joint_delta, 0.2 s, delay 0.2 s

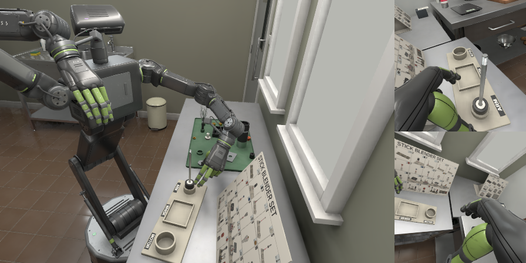R joints 3 137 28 117 120 -62 44, 392 -245 442, 0 0 -100, 100 0 0, 96, tips 15 -12 123, 21 106 124, 4 106 125, -13 107 122, -28 104 102. L joints 74 26 -78 61 117 -67 -29, 535 51 116, -42 -22 -88, -47 88 1, 96, tips 15 12 123, 23 -106 124, 6 -106 126, -10 -40 66, -21 -39 59. Torso joints 446. Base. Camera 953 -516 721, -53 68 -51, 78 63 3

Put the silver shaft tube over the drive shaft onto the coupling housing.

R501500501499501499500500 L514584483587502517501471t500479501i500518501m500518500r500500500l500500500 B500500500
